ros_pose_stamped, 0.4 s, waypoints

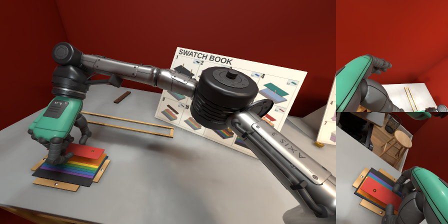R 490 100 31, -1 -2 -100, -90 43 0, 15, tips 17 26 107, 17 66 108, 6 45 63, -10 42 56, -22 41 51. L 238 329 386, 80 -49 -36, -48 -87 10, 96, tips 15 12 123, 21 -106 124, 4 -106 125, -13 -107 122, -28 -104 102. Base. Head -20 14. Camera 258 -32 306, 75 -33 -57, -32 -94 13
right_pose: {position: {x: 0.4896, y: 0.0999, z: 0.0306}, orientation: {x: 0.534, y: -0.845, z: 0.004, w: 0.009}}
right_gripper: {position: 0.0149}
right_thumb: {thumb_x: 0.0170, thumb_y: 0.0260, thumb_z: 0.1071}
right_index: {index_x: 0.0173, index_y: 0.0664, index_z: 0.1080}
right_middle: {middle_x: 0.0064, middle_y: 0.0454, middle_z: 0.0626}
right_ring: {ring_x: -0.0103, ring_y: 0.0419, ring_z: 0.0560}
right_little: {little_x: -0.0218, little_y: 0.0413, little_z: 0.0507}
left_pose: {position: {x: 0.2382, y: 0.3288, z: 0.3861}, orientation: {x: 0.806, y: -0.179, z: 0.534, w: 0.183}}
left_gripper: {position: 0.0960}
left_thumb: {thumb_x: 0.0151, thumb_y: 0.0120, thumb_z: 0.1231}
left_index: {index_x: 0.0211, index_y: -0.1057, index_z: 0.1242}
left_middle: {middle_x: 0.0040, middle_y: -0.1062, middle_z: 0.1253}
left_ring: {ring_x: -0.0126, ring_y: -0.1069, ring_z: 0.1215}
left_little: {little_x: -0.0281, little_y: -0.1044, little_z: 0.1022}
base: {forward: 0.0000, left: 0.0000, turn_left: 0.000}
head: {pan: -0.350, tilt: 0.250}

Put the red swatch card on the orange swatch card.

right_pose: {position: {x: 0.4898, y: 0.0996, z: 0.0278}, orientation: {x: 0.534, y: -0.845, z: 0.004, w: 0.009}}
right_gripper: {position: 0.0000}
right_thumb: {thumb_x: 0.0171, thumb_y: 0.0329, thumb_z: 0.1045}
right_index: {index_x: 0.0183, index_y: 0.0596, index_z: 0.1054}
right_middle: {middle_x: 0.0064, middle_y: 0.0446, middle_z: 0.0631}
right_ring: {ring_x: -0.0105, ring_y: 0.0422, ring_z: 0.0558}
right_little: {little_x: -0.0214, little_y: 0.0413, little_z: 0.0507}
left_pose: {position: {x: 0.2382, y: 0.3287, z: 0.3861}, orientation: {x: 0.806, y: -0.179, z: 0.534, w: 0.183}}
head: {pan: -0.348, tilt: 0.250}
